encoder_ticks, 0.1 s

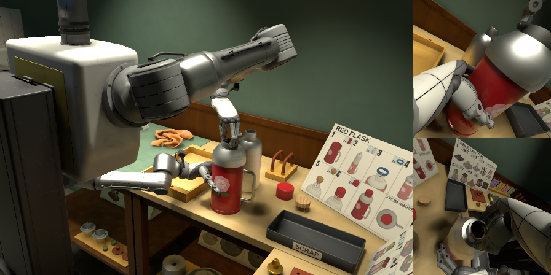R joints 97 27 -104 77 -72 101 -1, 548 -75 266, -1 0 -100, -45 -89 0, 47, tips 13 18 134, 26 83 135, 6 80 135, -11 47 60. L joints 7 14 -48 94 -18 -17 112, 550 -73 102, 19 -92 -34, -98 -20 1, 104, tips 9 11 132, 25 -111 134, 7 -111 135, -11 -110 132. Torso joints 849. Base. Camera -387 -760 752, 71 59 -38, 65 -76 3
3153,2355,863,2920,1226,3196,2039,47,13,18,134,26,83,135,6,80,135,-11,47,60,2124,2204,1507,3119,1839,1853,3320,104,9,11,132,25,-111,134,7,-111,135,-11,-110,132,849,0,0,2048

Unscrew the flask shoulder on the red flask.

3192,2362,854,3030,1082,3150,1858,32,18,64,118,23,57,129,6,58,127,-11,47,60,2118,2201,1512,3116,1831,1862,3315,91,8,-29,133,23,-72,137,5,-91,135,-11,-102,133,849,0,0,2048
